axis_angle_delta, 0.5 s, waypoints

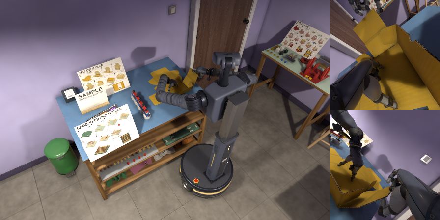R 552 -178 961, 52 22 -82, 71 42 56, 31, tips 13 15 108, 16 79 109, 6 44 74, -10 40 66, -21 39 60. L 609 30 833, 2 -2 -100, -15 99 -2, 71, tips 16 13 122, 15 -102 125, 6 -43 74, -10 -40 66, -22 -39 59. Base. Camera -803 984 2397, 58 -35 -74, -52 -85 0

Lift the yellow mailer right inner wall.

right position: 0.4 4.2 1.5; rotation: -0.14 0.99 -0.04 0.2; gripper: 3.1; thumb: 0.3 0.0 0.0; index: 0.0 0.0 0.0; middle: 0.0 0.0 0.0; ring: 0.0 0.0 0.0; little: 0.0 0.0 0.0
left position: -0.5 0.5 -1.9; rotation: 0.67 0.66 -0.34 1.7; gripper: 5.6; thumb: 0.3 -0.5 0.1; index: 0.4 1.1 0.3; middle: 0.0 0.0 0.0; ring: 0.0 0.0 0.0; little: 0.0 0.0 0.0
base: 0.0 0.0 0.0
